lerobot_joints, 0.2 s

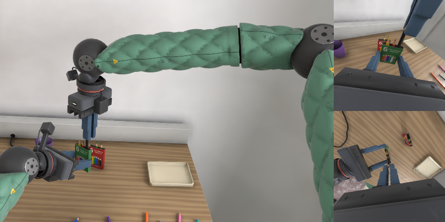R joints -40 134 37 95 -58 76 25, 801 -402 174, 0 0 -100, 9 -100 0, 7. L joints 71 4 -67 80 -92 42 157, 819 -386 92, 9 -92 -39, -100 -9 0, 48. Torso joints 463. Camera 180 185 697, 49 -74 -46, -79 -60 13
{"right_j1.pos": -40.4, "right_j2.pos": 134.5, "right_j3.pos": 36.8, "right_j4.pos": 95.0, "right_j5.pos": -58.2, "right_j6.pos": 75.8, "right_j7.pos": 24.8, "right_grip.pos": 6, "left_j1.pos": 71.3, "left_j2.pos": 4.0, "left_j3.pos": -67.2, "left_j4.pos": 80.5, "left_j5.pos": -91.9, "left_j6.pos": 42.3, "left_j7.pos": 157.4, "left_grip.pos": 44, "t1.pos": 462.8}

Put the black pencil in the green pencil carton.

{"right_j1.pos": -41.8, "right_j2.pos": 133.9, "right_j3.pos": 36.7, "right_j4.pos": 96.0, "right_j5.pos": -59.6, "right_j6.pos": 74.1, "right_j7.pos": 25.6, "right_grip.pos": 7, "left_j1.pos": 71.3, "left_j2.pos": 4.0, "left_j3.pos": -67.2, "left_j4.pos": 80.5, "left_j5.pos": -91.9, "left_j6.pos": 42.3, "left_j7.pos": 157.5, "left_grip.pos": 41, "t1.pos": 462.4}
